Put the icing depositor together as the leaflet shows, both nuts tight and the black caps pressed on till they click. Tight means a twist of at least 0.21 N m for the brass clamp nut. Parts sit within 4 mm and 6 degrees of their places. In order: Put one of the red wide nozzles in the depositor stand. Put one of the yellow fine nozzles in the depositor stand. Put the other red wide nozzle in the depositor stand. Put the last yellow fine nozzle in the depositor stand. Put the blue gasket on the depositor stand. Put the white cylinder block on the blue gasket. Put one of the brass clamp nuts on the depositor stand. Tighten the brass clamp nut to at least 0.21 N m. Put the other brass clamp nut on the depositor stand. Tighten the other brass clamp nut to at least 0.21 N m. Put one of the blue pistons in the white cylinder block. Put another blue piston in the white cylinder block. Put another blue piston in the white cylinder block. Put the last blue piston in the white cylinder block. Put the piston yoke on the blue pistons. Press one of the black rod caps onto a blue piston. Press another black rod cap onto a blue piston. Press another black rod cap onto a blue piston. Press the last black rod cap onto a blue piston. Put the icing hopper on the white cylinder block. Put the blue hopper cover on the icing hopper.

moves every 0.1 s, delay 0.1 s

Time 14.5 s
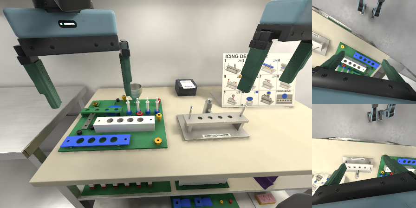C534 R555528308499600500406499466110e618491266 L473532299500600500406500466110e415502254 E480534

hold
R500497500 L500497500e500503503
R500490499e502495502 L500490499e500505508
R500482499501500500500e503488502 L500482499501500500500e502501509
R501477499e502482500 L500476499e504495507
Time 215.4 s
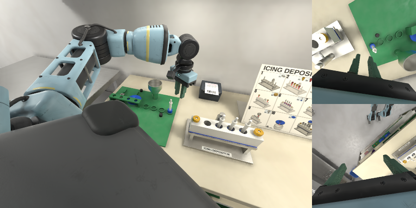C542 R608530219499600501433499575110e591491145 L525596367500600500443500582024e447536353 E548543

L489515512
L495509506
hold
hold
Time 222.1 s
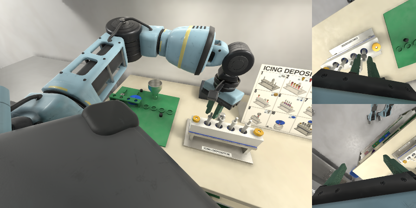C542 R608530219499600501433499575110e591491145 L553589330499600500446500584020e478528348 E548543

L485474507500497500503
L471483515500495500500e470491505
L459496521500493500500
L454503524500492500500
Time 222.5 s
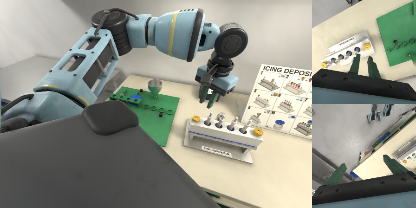C542 R608530219499600501433499575110e590491145 L543580335500600500441499581023e470524349 E548543

L455506523500493500504
L455507523500493500500
L454508523500492501500e453509499
L455508523500492501500
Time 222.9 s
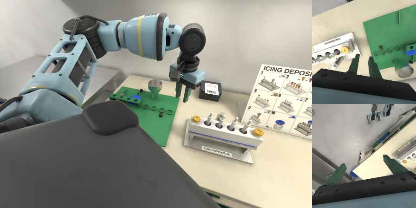C542 R608530219499600501433499575110e591491145 L523583346500600500432500573027e448529352 E548543

L455509523500493500504
L455511523500493500500
L455508523500492500500
L455508523500492501500
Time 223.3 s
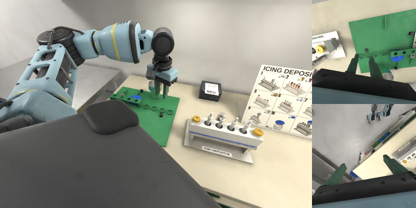C542 R608530219499600501433499575110e591491145 L501587357500600500423500563031e424537348 E548543

L454509523500492501503
L454509523500492500500
L455508523500493500500
L455509523500493501500
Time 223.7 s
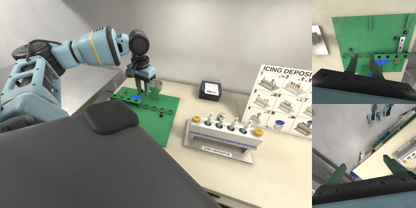C542 R608530219499600501433499575110e591491145 L481591368500600500416500554034e408544341 E548543

L455510523500492501504
L456511522500492500500e478514482
L456513523501493500500e480515483
L457517522501493500500e484513484
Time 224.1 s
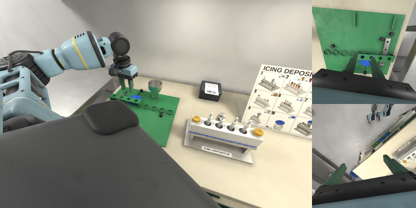C542 R608530218499600500433499575110e591491145 L460595377500600500410500544038e397549332 E548543

L459520521500493500504e488510486
L462526520500493501500e490508488
L466532518500494501500
L474536514500496500500
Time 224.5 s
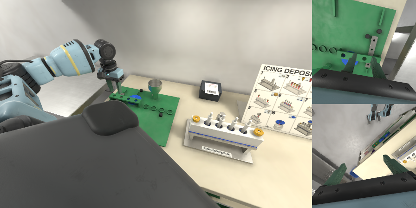C542 R608530218499600501433499575110e591491145 L445605385500600500406500535042e393552328 E548543

L482537509501497500500
L491529505
L497521502
L500511500
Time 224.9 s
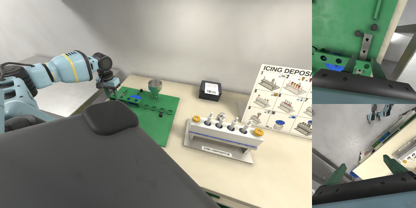C542 R608530218499600501433499575110e591491145 L438619389500600500405500532042e392553327 E548543

hold
hold
L500500500
L500501500
L500507499
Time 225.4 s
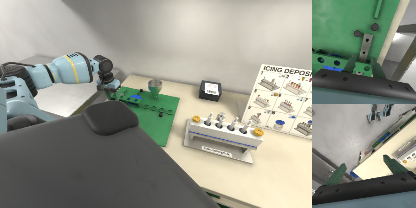C542 R608530219499600501433499575110e591491145 L438621389500600501405500532042e392553327 E548543

L500512499
L500514500
L500515500
L500514499
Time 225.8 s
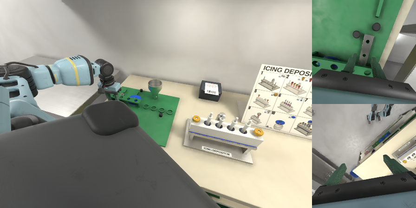C542 R608530219499600501433499575110e591491145 L438626389500600500405500532042e393553328 E548543

L500511500
L500506500
hold
hold
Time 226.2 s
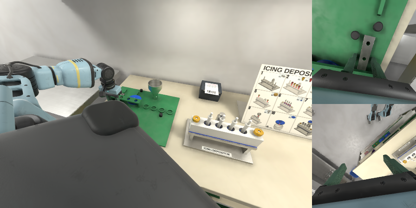C542 R608530219499600501433499575110e591491145 L438630388500600500405500532042e394552329 E548543

L500500500500499500472
hold
hold
hold
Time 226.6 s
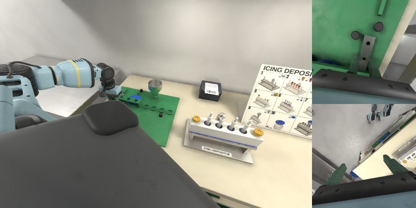C542 R608530219499600501433499575110e591491145 L438630388500600500405500531026e394552329 E548543

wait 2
L499499500500503500500
L497497500500506500500
L494497500500510500500e497504495
L492499499500514500500e496505495
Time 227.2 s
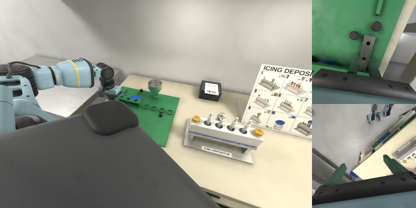C542 R608530218499600501433499575110e590491145 L437630388500600500407500537026e393553328 E548543

L490499500500516500500
L489500500500517501500
L489500500500518501500
L490499501500518500500
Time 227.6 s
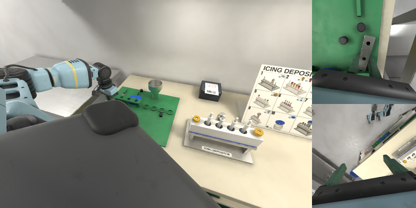C542 R608530219499600501433499575110e591491145 L433630388499600500420499559026e391554326 E548543

L489500501500518500500
L489500500500518500500
L490499500501518500500
L491499501501518500500e497504495
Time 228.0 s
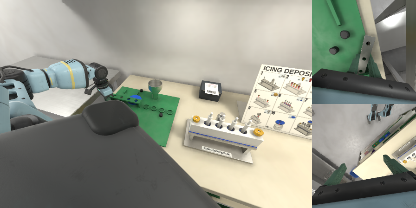C542 R608530219499600501433499575110e591491145 L429630389500600500437500577026e390554324 E548543

L491500501500518500500e497504496
L490500501500518500500e498503497
L491500502500517500500
L491500502500518500500
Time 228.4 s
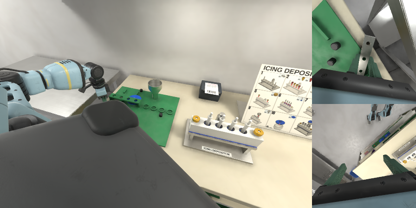C542 R608530218499600501433499575110e590491145 L424629389500600501461499592026e388555322 E548543

L491500501500518500500
L491500501500518500500
L492499501500518500500
L493498501500517500500
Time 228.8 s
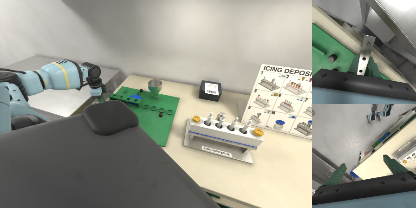C542 R608530218499600501433499575110e591491145 L420630390500600500488500599026e388555321 E548543

L494495501500514500500
L495489501500510500500e496504496
L497477501500505500500
L499466500
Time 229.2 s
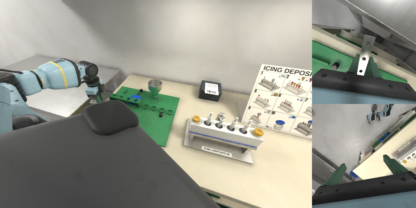C542 R608530219499600501433499575110e591491145 L417627390500600500509500600026e387555320 E548543

L501457499500500500500
L505452498
L516455493500501500500e500500500
L529462487e504501505
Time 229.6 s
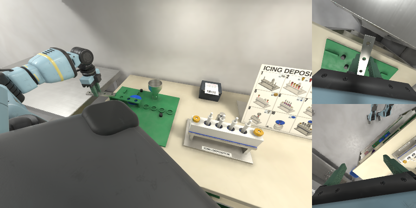C542 R608530219499600501433499575110e591491145 L418609390500600501511499599026e386554319 E548543

L538472484500501500500
L544480482499502500500
L547485480499502500500
L547488480
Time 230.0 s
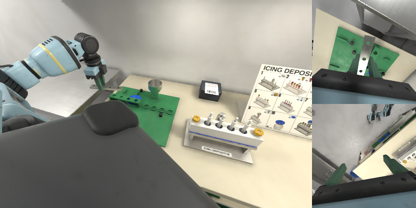C542 R608530218499600501433499575110e590491145 L436595382500600501513499599026e388553323 E548543

L547491480500502500500
L548493480
L548494480499502499500
L548494479499502499500
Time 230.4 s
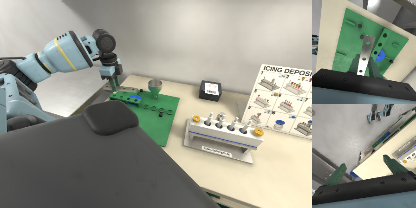C542 R608530218499600501433499575110e591491145 L454591374499600501515499599026e393550328 E548543

L547494480
L548494480500502499500
L548494480
L547495479500502500500e534485522
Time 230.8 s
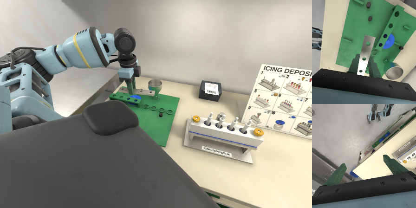C542 R608530218499600501433499575110e591491145 L479589364500600501518499598026e407544340 E548543

L548495479500502500500
L548493480500502499500
L547494480499502500500
L548494480499502500500
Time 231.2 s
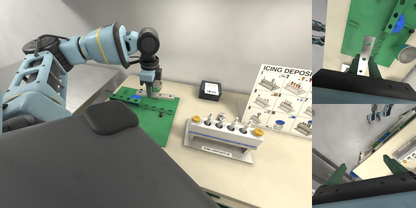C542 R608530218499600501433499575110e590491145 L497587356500600501521499598026e420539347 E548543

L548494480500502499500e546484510
L547494479500502499500
L547493479
L548496479500502500500
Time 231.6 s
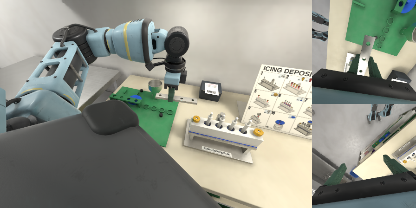C542 R608530219499600501433499575110e591491145 L519584347500600500524500597026e441533352 E548543

L548494480e550489498
L548495480500502499500e548490495
L547495480500502499500e547492492
L547496480
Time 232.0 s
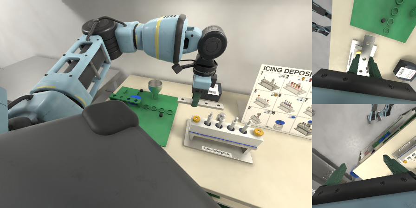C542 R608530219499600500433499575110e591491145 L540582338500600500526500597026e463529352 E548543

L544499481500502500500
L539502483
L528506488500501499500
L518508493
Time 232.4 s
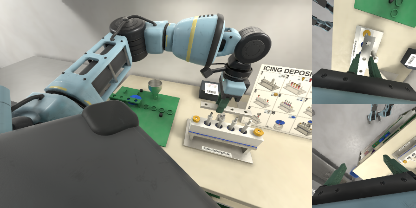C542 R608530219499600501433499575110e590491145 L559582329499600500529500596026e483528346 E548543

L508505497
L502501499
hold
hold
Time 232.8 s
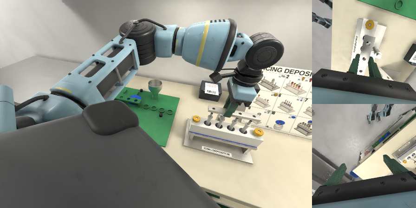C542 R608530219499600501433499575110e591491145 L564584327500600500529500596026e488529344 E548543

L500504500
L500508500
L500508500
L500506500e500499500
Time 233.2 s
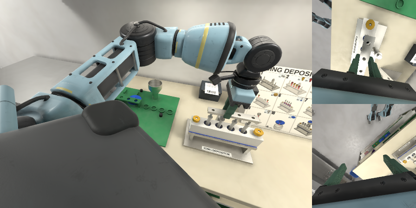C542 R608530219499600501433499575110e591491145 L564586327500600500529500596026e488530345 E548543

L500506500
L500507500
L500510500
L500511500
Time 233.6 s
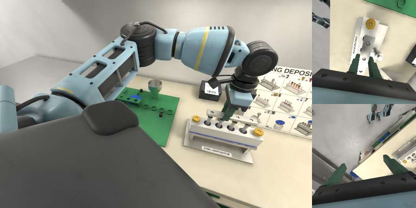C542 R608530218499600501433499575110e591491145 L564590327500600500529500596026e488531345 E548543

L500507500
L500502500
hold
hold
L500500500500500500514
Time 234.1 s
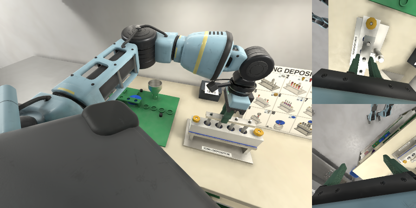C542 R608530218499600501433499575110e591491145 L564592327500600500529500596026e488532345 E548543

L500500500500500500512
hold
hold
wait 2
L500488500
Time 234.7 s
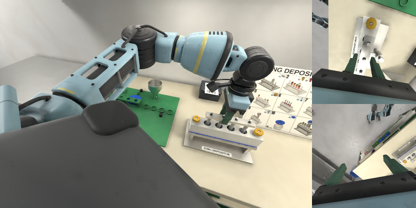C542 R608530218499600501433499575110e591491145 L564592327500600500529500596038e488532345 E548543

L498477502
L491474510500497500500
L481478520500494500500
L472488529500492500500e470493510
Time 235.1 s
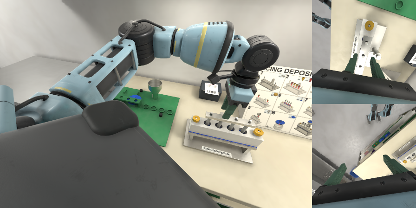C542 R608530218499600501433499575110e590491145 L562584329500600500527500596038e486529345 E548543

L467501535499490500500e464500512
L465506538499490500500e462505512
L464508538500490501500e463508510
L465507537500489501500e465506507
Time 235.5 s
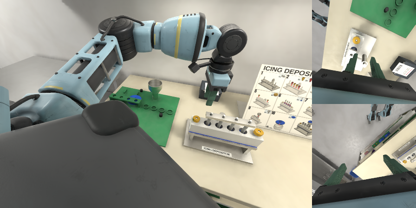C542 R608530218499600501433499575110e591491145 L549582344501600500513500599038e471529350 E548543

L465507537500489500503
L465507538501490500500
L465509538500490501500
L466507537500490500496
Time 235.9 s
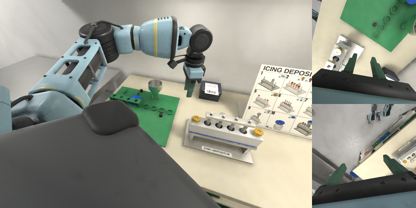C542 R608530219499600501433499575110e591491145 L533586360500600500497500600041e455532353 E548543

L465507537500490500500e474505500
L465507537500489501500e475503498
L465507537501489500500e478504498
L465507538501490500500
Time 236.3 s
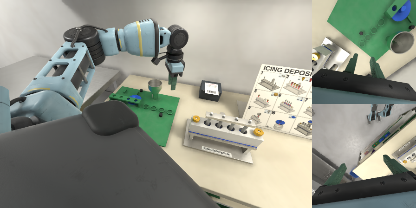C542 R608530218499600501433499575110e591491145 L517589377500600499481501598037e444535353 E548543

L465508537500490500500
L465508537500490500500
L465508538500490501503
L465507538500489501500
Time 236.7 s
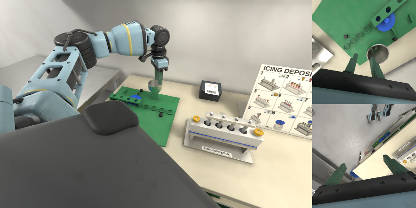C542 R608530219499600501433499575110e591491145 L502592394500600500466500594037e436538352 E548543

L466507537501489500496e498500500
L466510537501490500500
L467513536501490500500
L471524531500491500500
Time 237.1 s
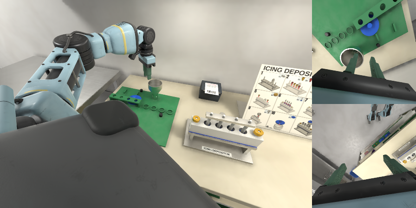C542 R608530219499600501433499575110e591491145 L486596410500600500451500587036e435539352 E548543

L477534525500493500500
L487540515
L496540506501499500500
L499533502
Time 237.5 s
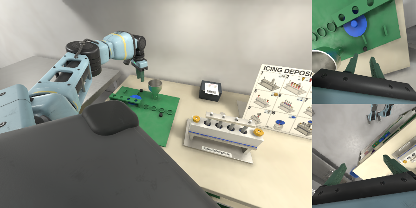C542 R608530219499600501433499575110e591491145 L476610421500600499443501582036e440546353 E548543

L500523500
L501511500
hold
L500500500
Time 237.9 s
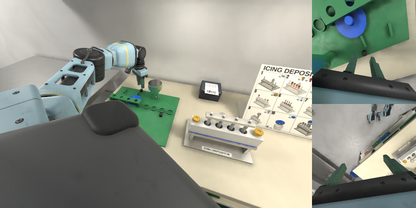C542 R608530219499600501433499575110e591491145 L476620422500600500442500582036e442550353 E548543

hold
L500501500
L500507500
L500513501
L500517501500499501500
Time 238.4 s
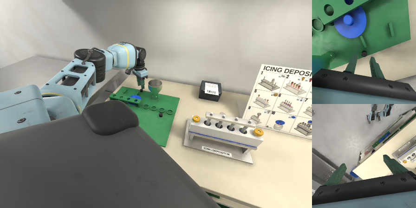C542 R608530219499600501433499575110e591491145 L476623422500600500442500582036e443552353 E548543

L500516501
L500515500500500500500
L500512500
L500507500
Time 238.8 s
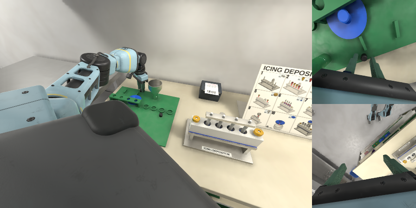C542 R608530219499600501433499575110e591491145 L476630422500600500442500581036e445555353 E548543

L500502500
hold
L500500500500500500473
hold
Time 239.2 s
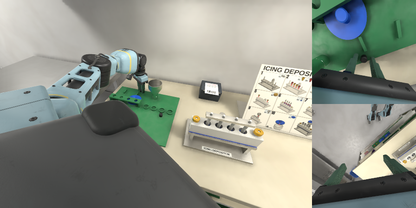C542 R608530219499600501433499575110e591491145 L476630422500600500442500581034e446556353 E548543

hold
hold
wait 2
L500489500e498491501
L500477500
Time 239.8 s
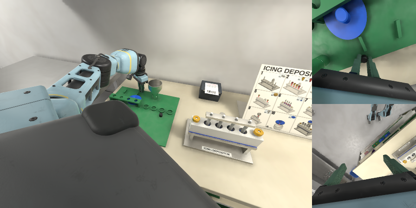C542 R608530219499600501433499575110e591491145 L476630422500600500442500581018e445554353 E548543

L500465499
L500458498
L504454495
L510455491
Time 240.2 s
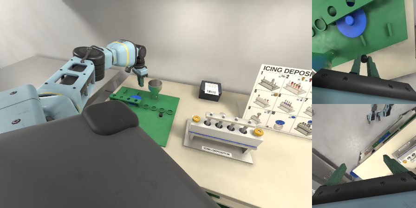C542 R608530219499600501433499575110e591491145 L476616422500600500442500581018e441548353 E548543

L520462482e492481498
L528471474499501500500
L533478469
L535484468
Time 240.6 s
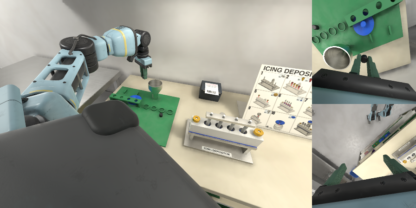C542 R608530219499600501433499575110e591491145 L484599414500600500442500582018e437541352 E548543

L537487467
L537490467e508492501
L537492466500501500500
L537493465
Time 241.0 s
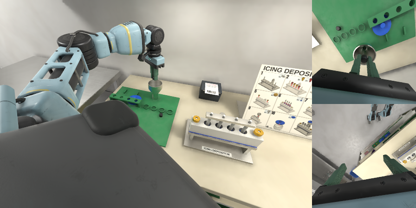C542 R608530219499600500433499575110e591491145 L500593400500600500442500582018e439538352 E548543

L537493466
L537494466
L537495466e523492501
L538494466e525491500
